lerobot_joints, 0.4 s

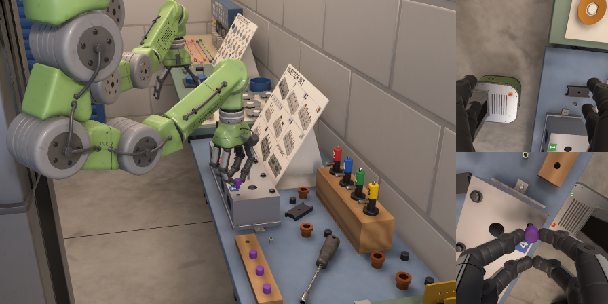R joints -39 -27 85 52 125 141 -45, 380 44 131, 0 0 -100, -87 -49 0, 13, tips 18 -15 146, 18 14 146, -18 7 143, -18 -7 143. L joints 60 -11 85 43 111 159 -124, 295 570 200, 0 0 -100, 100 9 0, 126, tips 18 74 147, 18 -74 147, -18 -74 147, -18 74 147. Torso joints 737. Base. Camera 185 -1029 682, 16 90 -41, 98 -18 -2
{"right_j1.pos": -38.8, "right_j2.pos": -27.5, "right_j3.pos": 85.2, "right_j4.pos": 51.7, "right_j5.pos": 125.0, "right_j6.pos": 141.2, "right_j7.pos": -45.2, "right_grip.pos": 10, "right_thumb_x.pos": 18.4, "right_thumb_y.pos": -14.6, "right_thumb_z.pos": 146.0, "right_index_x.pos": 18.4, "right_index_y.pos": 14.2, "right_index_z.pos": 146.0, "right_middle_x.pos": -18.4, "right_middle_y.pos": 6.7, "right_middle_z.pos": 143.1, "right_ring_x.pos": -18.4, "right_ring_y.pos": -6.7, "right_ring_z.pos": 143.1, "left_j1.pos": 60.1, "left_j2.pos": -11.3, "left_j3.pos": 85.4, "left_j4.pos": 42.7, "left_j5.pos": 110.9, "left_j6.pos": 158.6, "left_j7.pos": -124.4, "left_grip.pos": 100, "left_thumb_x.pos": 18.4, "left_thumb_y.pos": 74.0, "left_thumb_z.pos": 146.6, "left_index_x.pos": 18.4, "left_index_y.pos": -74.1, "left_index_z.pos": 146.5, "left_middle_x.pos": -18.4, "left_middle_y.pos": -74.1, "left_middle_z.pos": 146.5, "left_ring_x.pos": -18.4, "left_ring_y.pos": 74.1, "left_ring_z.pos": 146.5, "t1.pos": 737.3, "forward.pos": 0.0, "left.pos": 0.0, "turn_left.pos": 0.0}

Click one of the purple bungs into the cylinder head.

{"right_j1.pos": -39.4, "right_j2.pos": -26.5, "right_j3.pos": 84.7, "right_j4.pos": 51.2, "right_j5.pos": 125.5, "right_j6.pos": 140.9, "right_j7.pos": -45.4, "right_grip.pos": 0, "right_thumb_x.pos": 18.4, "right_thumb_y.pos": -6.9, "right_thumb_z.pos": 142.9, "right_index_x.pos": 18.4, "right_index_y.pos": 3.9, "right_index_z.pos": 142.4, "right_middle_x.pos": -18.4, "right_middle_y.pos": 4.1, "right_middle_z.pos": 142.0, "right_ring_x.pos": -18.4, "right_ring_y.pos": -4.1, "right_ring_z.pos": 142.0, "left_j1.pos": 60.1, "left_j2.pos": -11.3, "left_j3.pos": 85.5, "left_j4.pos": 42.6, "left_j5.pos": 110.8, "left_j6.pos": 158.7, "left_j7.pos": -124.5, "left_grip.pos": 100, "left_thumb_x.pos": 18.4, "left_thumb_y.pos": 74.0, "left_thumb_z.pos": 146.6, "left_index_x.pos": 18.4, "left_index_y.pos": -74.1, "left_index_z.pos": 146.5, "left_middle_x.pos": -18.4, "left_middle_y.pos": -74.1, "left_middle_z.pos": 146.5, "left_ring_x.pos": -18.4, "left_ring_y.pos": 74.1, "left_ring_z.pos": 146.5, "t1.pos": 737.3, "forward.pos": 0.1, "left.pos": -0.1, "turn_left.pos": 0.0}
